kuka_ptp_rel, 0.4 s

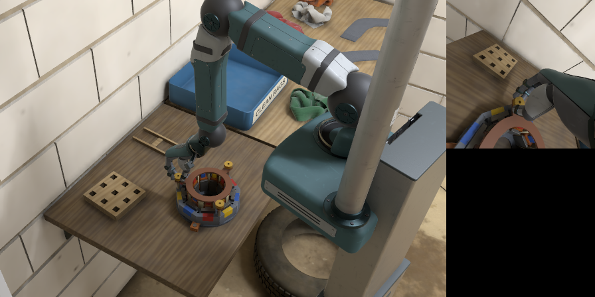R joints -12 69 115 -37 8, 493 112 102, -7 7 -100, 99 10 -6, 14, tips 11 32 123, 24 58 125, 4 65 125. Torso joints 920. Base. Camera -300 812 1214, 48 -55 -68, -72 -70 5

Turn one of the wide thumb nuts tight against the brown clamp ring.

PTP_REL {A1 0.65, A2 0.77, A3 0.34, A4 -2.07, A5 7.97}
GRIP(0.0)
SET_thumb({thumb_x 2.1, thumb_y 0.5, thumb_z -0.3})
